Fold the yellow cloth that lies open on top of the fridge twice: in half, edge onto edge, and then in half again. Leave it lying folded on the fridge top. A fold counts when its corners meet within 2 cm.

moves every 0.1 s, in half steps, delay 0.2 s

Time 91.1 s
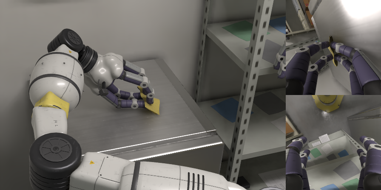C534 R647690573500600500400500503201t529383735i529616735m471616735r471384735e761628551 L504726577572567515431572507000t529500732i529474733m471490735r471515734e453689448

L495500499498500508500e502490503
hold
hold
hold
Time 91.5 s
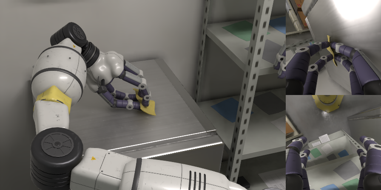C534 R647690572500600500400500503201t529383735i529616735m471616735r471384735e761628551 L501727576566574514425566505000t529500732i529474733m471490735r471515734e453686449

hold
L497498499t500493496r500481492
L495496499t500505499i500505498m500507495r500492495
L486492496t500525502i500492500m500484499r500513499
L478492494t500532502i500482502m500468500r500527500
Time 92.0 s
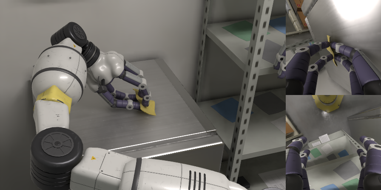C534 R647690573500600500400500503201t529383735i529616735m471616735r471384735e761628551 L501727576566574514425566505000t529500732i529474733m471490735r471515734e453686449

L468490493t500535503i500480503m500466502r500530502
L461490493t500522501m500478501r500519501
L456488493t500522502
L460484491500506504500t500519502
